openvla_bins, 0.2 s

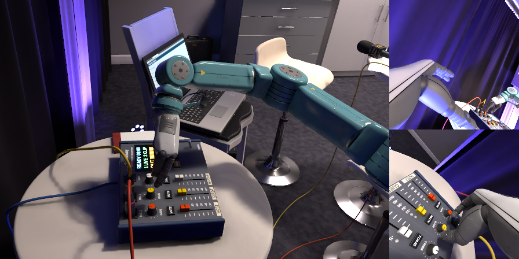R -79 97 781, -29 82 49, 6 52 -85, 22, tips 15 21 125, 15 73 125, 6 44 74. L 211 279 350, -36 -41 84, 84 25 48, 96, tips 15 12 123, 21 -106 124, 4 -106 125. Camera 1533, 8 -84 -54

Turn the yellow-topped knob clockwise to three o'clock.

150 105 126 123 115 148 76 128 128 128 128 128 128 128 128 128 128 128 128 128 128 128 255 128 128 128 128 128 128 128 128 128
